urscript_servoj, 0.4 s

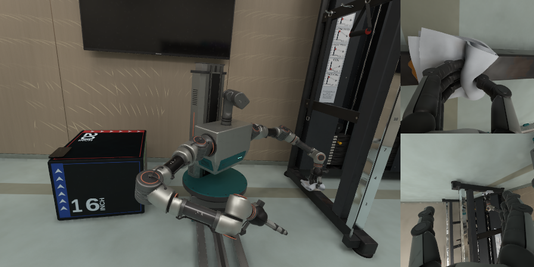R joints 69 77 -82 108 -46 48 19, 504 -248 359, 19 80 -57, -97 23 0, 126, tips 0 -76 145, 23 74 147, 0 74 147, -23 74 147. L joints 50 81 -82 55 -64 58 -77, 447 719 123, 13 -11 -98, 74 -65 18, 16, tips 0 17 145, 23 -14 146, 0 -16 147, -23 -14 147. Torso joints 29. Base. Camera 788 -987 944, -66 69 -29, 71 71 6
servoj([1.2026, 1.3358, -1.4386, 1.8771, -0.8091, 0.8299, 0.3259]) # right
rq_move(0) # right
set_thumb([0.000, -0.076, 0.145]) # right
set_index([0.023, 0.074, 0.147]) # right
set_middle([0.000, 0.074, 0.147]) # right
set_ring([-0.023, 0.074, 0.147]) # right
servoj([0.8737, 1.4168, -1.4294, 0.9642, -1.1243, 1.0155, -1.3482]) # left
rq_move(223) # left
set_thumb([0.000, 0.017, 0.145]) # left
set_index([0.023, -0.014, 0.146]) # left
set_middle([0.000, -0.016, 0.147]) # left
set_ring([-0.023, -0.014, 0.147]) # left
set_torso([0.029])
set_base([0.000, 0.000, 0.0000])

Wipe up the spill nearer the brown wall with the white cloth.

servoj([1.2035, 1.3350, -1.4387, 1.8765, -0.8103, 0.8310, 0.3276]) # right
set_thumb([0.000, -0.075, 0.145]) # right
servoj([0.7638, 1.5006, -1.4479, 0.9184, -0.9912, 0.9919, -1.5192]) # left
rq_move(229) # left
set_thumb([0.000, 0.014, 0.145]) # left
set_middle([0.000, -0.016, 0.146]) # left
set_base([0.000, 0.000, 0.0001])
